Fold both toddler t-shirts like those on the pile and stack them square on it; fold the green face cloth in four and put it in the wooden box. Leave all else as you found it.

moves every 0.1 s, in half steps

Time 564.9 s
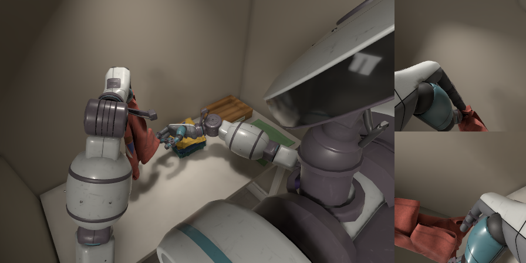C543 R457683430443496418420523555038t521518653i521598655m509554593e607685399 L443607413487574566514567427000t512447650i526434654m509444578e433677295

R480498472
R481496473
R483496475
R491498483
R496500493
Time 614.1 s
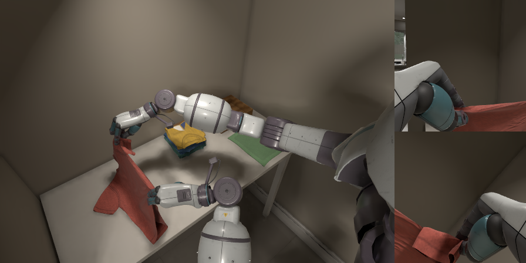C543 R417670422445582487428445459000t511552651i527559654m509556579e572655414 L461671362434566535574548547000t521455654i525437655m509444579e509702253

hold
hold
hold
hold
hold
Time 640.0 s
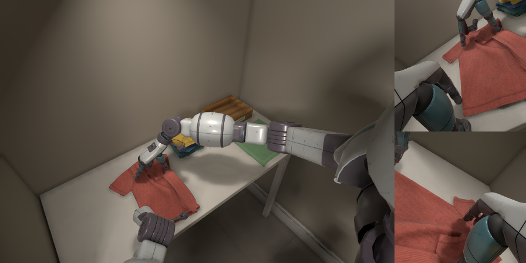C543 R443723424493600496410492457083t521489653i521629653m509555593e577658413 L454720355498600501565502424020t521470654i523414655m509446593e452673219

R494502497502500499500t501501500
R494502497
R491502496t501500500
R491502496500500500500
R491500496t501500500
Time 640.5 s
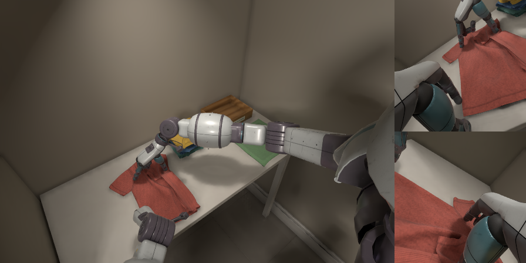C543 R441723423494600497410493457084t521487652i521629653m509555593e575658413 L454719355498600501565502424020t521470654i523414655m509446593e452673219

R492500498t501500500
R492500498500500500500
R494500497
R494500497
R494500497499500498500
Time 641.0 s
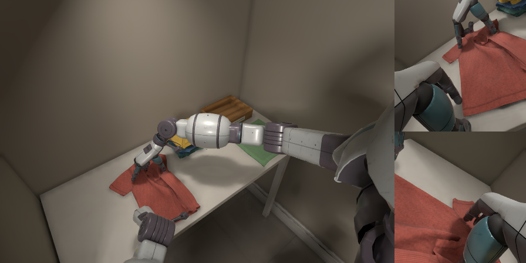C543 R439723422494600497410494457085t522487652i521629653m509555593e573658412 L454719355498600501565502424020t521470654i523414655m509446593e452673219

R492500498t500500499
R491500496
R493502495502500499500t499500500
R494502497
R492500498
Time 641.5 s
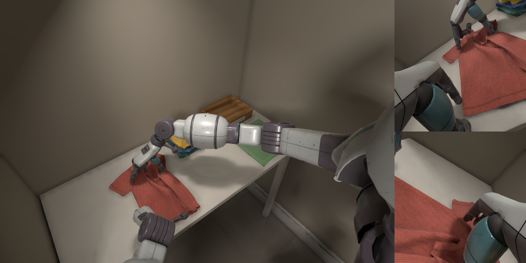C543 R437723421495600498410495457085t521486651i521629653m509555593e571657412 L454719355498600501565502424020t521470654i523414655m509446593e452673219

R492502498
R492500498
R494500497
R494500497t501500500
R493500495
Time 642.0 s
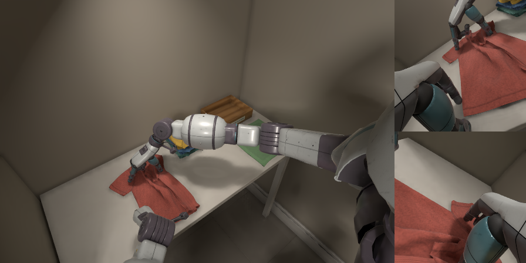C543 R436723421496600498410495457085t521486652i521629653m509555593e569658411 L454719355498600501565502424020t521470654i523414655m509446593e452673219

R494500497
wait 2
Rt500501500
Rt500502500
Rt500503500
Rt500504500
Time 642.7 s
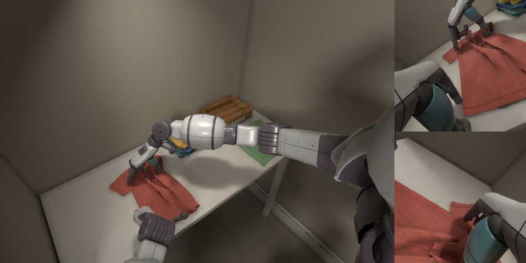C543 R435723420495600498410495457083t522488652i521629653m509555593e569658411 L454719355498600502565502424020t521470654i523414655m509446593e452673219

Rt500504501
Rt500503501
Rt500503501
hold
Rt500501500
hold
Rt500499500
hold
hold
hold
hold
hold
hold
hold
Rt501500500
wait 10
Rt500500499
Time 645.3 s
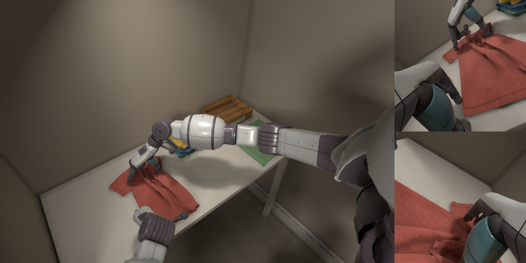C543 R435723420495600498410495457080t522491652i521629653m509555593e569658411 L454719355498600501565502424020t521470654i523414655m509446593e452673219

hold
hold
hold
Rt499498501
Rt499496501
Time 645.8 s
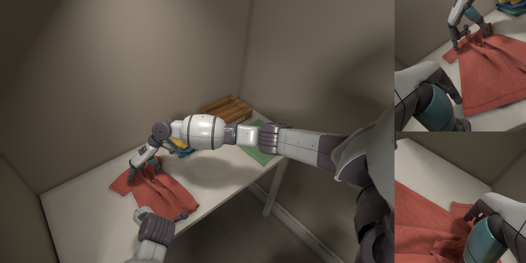C543 R435723420495600498410495457082t522490652i521629653m509555593e569658411 L454719355498600501565502424020t521470654i523414655m509446593e452673219

Rt499496500
hold
Rt500498499
hold
Rt500499500
hold
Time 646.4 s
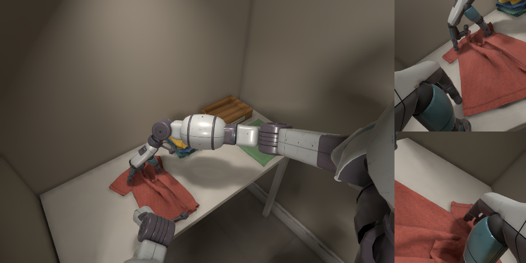C543 R435723420495600498410495457086t521486651i521629653m509555593e569658411 L454719355498600501565502424020t521470654i523414655m509446593e452673219

hold
hold
R500486500
R500472500
R498460501
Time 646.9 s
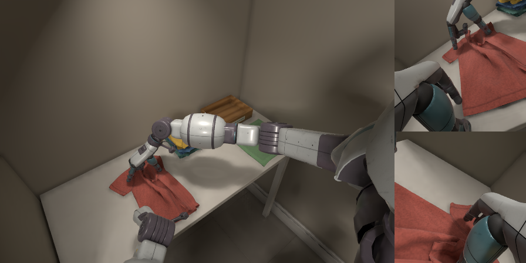C543 R435722420495600498410495457086t521486652i521629653m509555593e569657412 L454720355498600501565502424020t521470654i523414655m509446593e452673219

R500462500e503480514
R500464500
R501466502
R502480499
R500490500
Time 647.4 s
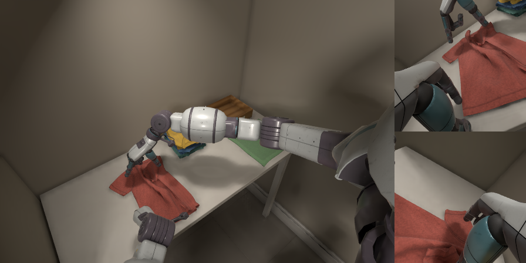C543 R435713420495600498410495457086t521486652i521629653m509555593e570653415 L454720355498600501565502424020t521470654i523414655m509446593e452673219

hold
hold
R490500494499506498500t500504501i500497501
R480498488501514497500t500507502i500494502
R474498482501518497500t500510501i500491501
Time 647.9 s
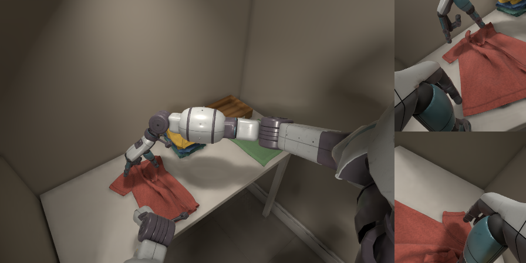C543 R432712419497600498407496463079t521490653i521625654m509555593e569653414 L454719355498600501565502424020t521470654i523414655m509446593e452673219

R475498484502518499500t500510501i500489501
R476498486500518500500t500511500i500489500
R477498487500518500500t500510500i500490500
R478498485499518498500t500510500i500490500
R478500485501516497500t500510500i500490500
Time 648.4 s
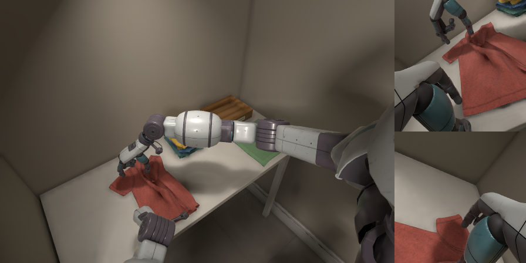C543 R427711415498600498403497478054t521507654i522608655m509555593e566654413 L454719355498600501565502424020t521470654i523414655m509446593e452673219

R476500486502516499500t500510500i500489500
R477500487502518499500t500509500i500489500
R477500487500518500500t500509500i500489500
R477498487500518500500t500509500i501489500
R480498488502516499500t500509500i500495500
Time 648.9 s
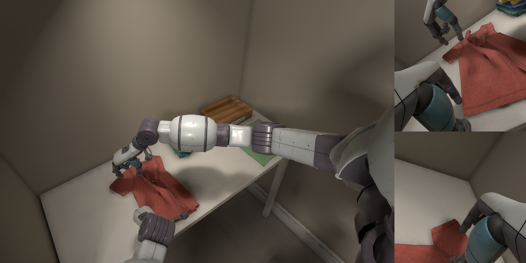C543 R421711412499600499400498493031t521521654i522591655m509555593e561656410 L454719355498600501565502424020t521470654i523414655m509446593e452673219

R480500488502516499500t500509500i500495500
R480500488502518499500t500501499i500496499
R480502488500518500500t501508498i502487498m500499498
R480502488500518500500t500501500i500498500m500500501e485504492
R481504490500518500500t500502500i500500501m500500501
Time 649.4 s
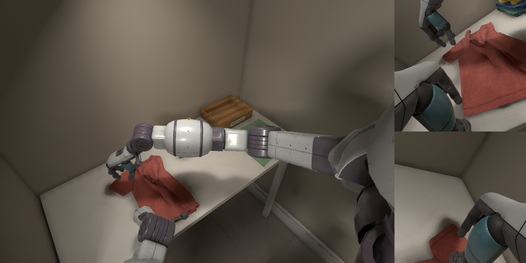C543 R416712409499600499400499508019t522529653i523583654m509554592e557657407 L454720355498600501565502424020t521470654i523414655m509446593e452673219

R481508490501518502500t500509499i501494499m500500498
R483510489501516502500t500501500i500502500m499500500
R483514489501516502500
R484516491501518502500m500500502
R484522491501518502500
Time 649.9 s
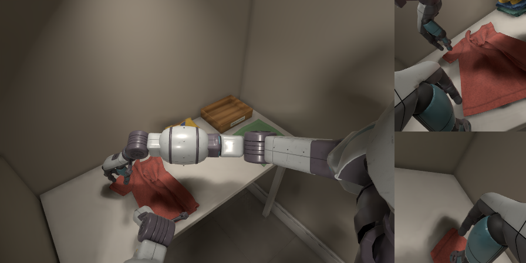C543 R411715406498600500403498523019t521530653i523586654m508554593e554660403 L454719355498600501565502424020t521470654i523414655m509446593e452673219

R484522491501518502500
R483522493503518501500
R485520492503516501500
R490514494500510500500
hold
